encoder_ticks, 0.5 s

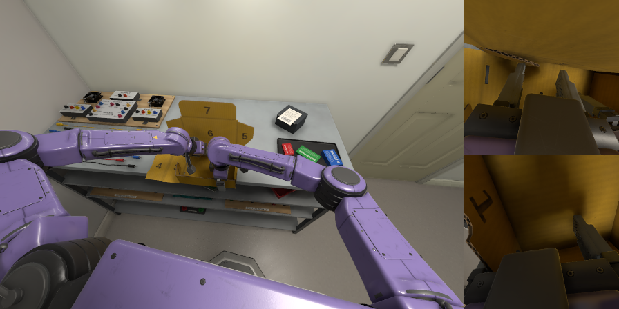R joints 75 -4 86 75 -78 -99 15, 445 125 860, 9 1 -100, 99 11 9, 93. L joints 107 65 53 119 -103 -51 89, 519 233 902, 47 -17 -86, 10 -96 25, 50. Torso joints 768. Base. Head 13 53. Camera 116 13 1476, 59 13 -80, 22 -98 0
2906,2004,3028,2905,1164,920,2217,93,3265,2784,2652,3400,872,1465,3060,50,768,0,0,2048,2191,2651

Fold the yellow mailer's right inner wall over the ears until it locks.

2886,1987,3031,2853,1183,922,2171,94,3383,2912,2639,3417,1194,1284,2842,50,767,0,0,2048,2190,2650
